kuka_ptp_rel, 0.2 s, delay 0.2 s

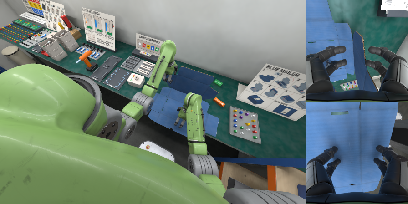R joints -25 -23 63 60 135 132 -23, 400 -37 22, -10 1 -100, -100 1 10, 94, tips 18 -55 147, 18 55 146, -18 54 147, -18 -54 146. L joints -2 14 39 70 64 -143 -120, 609 151 177, 22 -14 -97, 98 -1 22, 48, tips 18 32 131, 18 -32 131, -18 -32 131, -18 29 131. Torso joints 729. Base. Camera 89 30 757, 42 22 -88, 46 -89 0

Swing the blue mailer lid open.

R: PTP_REL {A1 0.06, A2 0.22, A3 -0.11, A4 -0.19, A5 0.04, A6 -0.04, A7 -0.03}
R: GRIP(93.1)
L: PTP_REL {A1 -0.14, A2 7.20, A3 -6.22, A4 -4.41, A5 -3.93, A6 4.46, A7 -3.71}
L: GRIP(47.9)
L: SET_ring({ring_x 0.0, ring_y 1.6, ring_z -0.1})
